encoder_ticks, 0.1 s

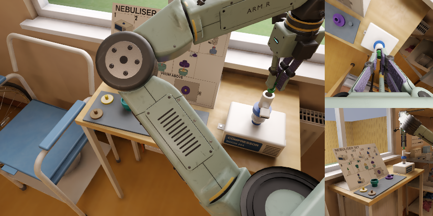R joints -13 116 60 116 -127 -103 93, 423 -284 240, 1 1 -100, -47 -88 -1, 9. Torso joints 616. Camera 251 179 647, 53 -37 -77, -61 -79 -4
1903,3368,2729,3369,599,875,3110,9,616

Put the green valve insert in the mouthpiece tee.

1906,3356,2744,3383,609,883,3105,0,616
